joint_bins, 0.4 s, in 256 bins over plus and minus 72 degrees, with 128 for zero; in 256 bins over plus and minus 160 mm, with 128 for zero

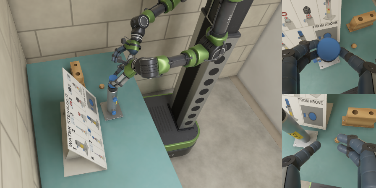R joints -34 -17 104 42 -42 70, 431 37 204, 68 20 -71, 28 -96 0, 31, tips 0 -25 145, 12 24 147, -12 24 147. L joints 15 -13 111 52 -92 44, 481 192 254, 62 -19 -76, -33 -94 -4, 33, tips 0 25 144, 12 -25 146, -12 -25 147. Torso joints 809. Camera 675 982 1174, -25 -58 -78, -96 25 12

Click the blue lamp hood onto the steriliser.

128 128 128 128 128 128 63 128 128 128 128 128 128 128 128 128 128 128 131 128 127 130 37 128 128 129 128 128 128 128 128 128 128
